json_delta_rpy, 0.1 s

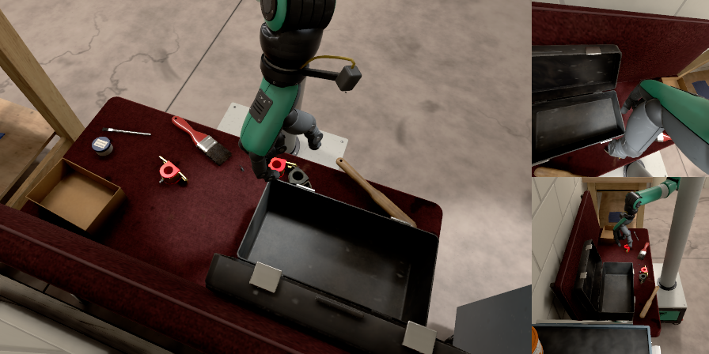R 222 127 330, -25 38 -89, 71 -56 -43, 45, tips 21 13 153, 21 102 155, 8 55 93. Camera 543 188 844, -46 -15 -88, -36 93 2

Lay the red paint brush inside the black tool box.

{"arm": {"position": {"x": -14.0, "y": -13.1, "z": -11.7}, "rotation": {"roll": -2.7, "pitch": 2.4, "yaw": 2.1}, "grip": 0.38}}
